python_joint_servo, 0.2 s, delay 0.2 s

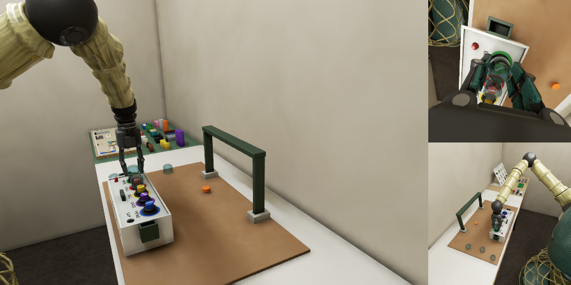R joints 124 29 50 118 -71 -60 -13, 629 -66 150, 0 -1 -100, 100 -7 0, 42. Torso joints 653. Base. Camera 435 -1068 538, 45 84 -30, 87 -48 -5
arm.servo_j([2.156, 0.510, 0.869, 2.052, -1.244, -1.039, -0.232])
arm.gripper.move(0.042)
torso.move(0.653)
base.move(0.000, 0.000, 0.000)

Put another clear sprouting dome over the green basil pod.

arm.servo_j([2.140, 0.503, 0.857, 2.053, -1.266, -1.020, -0.219])
arm.gripper.move(0.041)
